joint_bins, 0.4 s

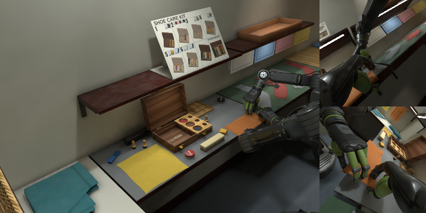R joints 60 37 -61 71 100 -74 -67, 529 -165 16, 1 3 -100, -1 100 3, 29, tips 15 24 124, 24 68 125, 7 68 125, -10 41 66, -21 39 60. L joints 49 4 -99 92 -36 -69 96, 458 -172 4, 64 -30 -71, -64 30 -71, 50, tips 15 -14 124, 24 -79 125, 6 -79 125, -10 -41 66, -22 -39 60. Torso joints 375. Base. Camera -309 1176 913, 69 -54 -48, -64 -77 -6

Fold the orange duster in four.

128 126 128 128 127 129 130 36 128 130 128 128 124 128 128 124 128 128 128 128 128 128 128 128 129 128 131 128 127 127 107 128 131 128 128 132 128 128 132 128 128 128 128 128 128 128 128 128 128 128
